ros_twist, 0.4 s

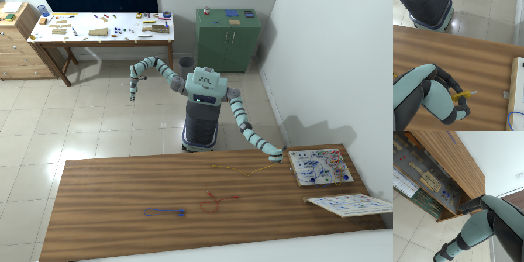R 244 -549 193, -1 -15 -99, 100 -1 -1, 81, tips 13 -10 103, 18 89 104, 3 90 105. L 597 588 151, 11 78 -62, 40 54 74, 3, tips 14 -26 91, 16 -44 93, 6 -39 52. Base. Camera 1178 35 1389, -51 -4 -86, -16 99 5

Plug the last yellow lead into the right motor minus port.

right_twist: {linear: {x: 0.000, y: 0.000, z: 0.000}, angular: {x: 0.00, y: 0.00, z: 0.00}}
right_gripper: {position: 0.081}
right_thumb: {thumb_x: 0.000, thumb_y: 0.000, thumb_z: 0.000}
right_index: {index_x: 0.000, index_y: 0.000, index_z: 0.000}
right_middle: {middle_x: 0.000, middle_y: 0.000, middle_z: 0.000}
left_twist: {linear: {x: 0.000, y: 0.000, z: 0.000}, angular: {x: 0.00, y: 0.00, z: 0.00}}
left_gripper: {position: 0.000}
left_thumb: {thumb_x: 0.000, thumb_y: 0.000, thumb_z: 0.000}
left_index: {index_x: 0.000, index_y: 0.000, index_z: 0.000}
left_middle: {middle_x: 0.000, middle_y: 0.000, middle_z: 0.000}
cmd_vel: {linear: {x: -0.043, y: 0.211}, angular: {z: -0.072}}
